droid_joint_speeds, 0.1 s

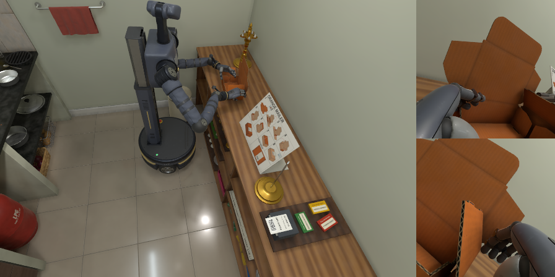R joints 45 41 -77 113 -25 -49 84, 572 -60 74, 62 22 -75, 70 27 66, 45, tips 15 17 124, 21 77 126, 4 77 125, -12 77 121, -27 80 109. L joints -2 21 5 99 101 -50 -14, 505 169 72, 12 -94 -31, -94 -1 -33, 89, tips 18 -2 126, 21 -105 124, 4 -107 124, -13 -108 121, -28 -106 101. Torso joints 627. Base. Camera 189 -1263 1186, 9 59 -80, 100 -6 7

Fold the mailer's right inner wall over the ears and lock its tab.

[0.00, -0.01, 0.00, 0.00, 0.00, -0.01, -0.01, 0.54, 0.000, 0.000, 0.000, 0.000, 0.000, 0.000, 0.000, 0.000, 0.000, 0.000, 0.000, 0.000, 0.000, 0.000, 0.000, 0.00, 0.00, 0.01, -0.01, 0.01, -0.01, -0.01, 0.11, 0.000, 0.000, 0.000, 0.000, 0.000, 0.000, 0.000, 0.000, 0.000, 0.000, 0.000, 0.000, 0.000, 0.000, 0.000, 0.000, 0.000, 0.000, 0.00]
